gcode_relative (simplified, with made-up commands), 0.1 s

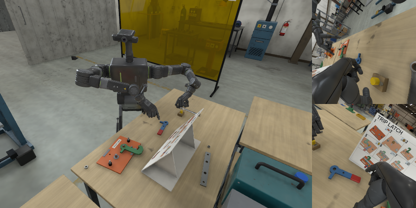R 399 158 130, -12 11 -99, 57 82 2, 72, tips 15 -12 123, 16 105 124, 6 43 75, -10 40 66, -21 39 60. L 235 423 69, 30 7 -95, -25 97 0, 23, tips 16 -21 106, 17 -73 108, 6 -44 74, -10 -40 66, -21 -39 59. Base. Camera 1277 63 818, -82 11 -56, 10 99 6

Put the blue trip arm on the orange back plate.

T1 G91 G1 X-0.3 Y1.0 Z-1.5 A0.0 B0.0 C0.0 S63.3
T1 M100 (thumb) 0.0 5.0 0.0
T1 M100 (index) 0.0 -6.0 0.0
T2 G91 G1 X0.0 Y0.0 Z0.0 A0.0 B0.0 C0.0 S23.1
